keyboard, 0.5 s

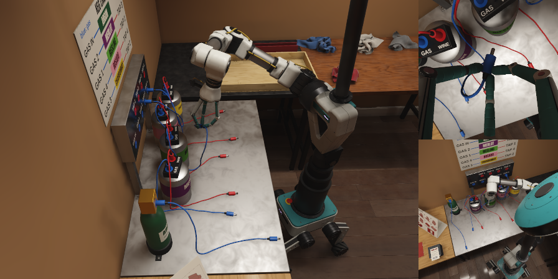R -49 861 950, -24 97 -4, 81 22 54, 11, tips 0 -16 199, 8 8 198, -6 7 197. Base. Camera 1181, -2 70 71, 100 2 0

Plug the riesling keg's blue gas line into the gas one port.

> a124 f14 w20 i16 q34 j13 x11 thumb 0 6 -3 index -8 -4 -4 middle 6 -4 -4
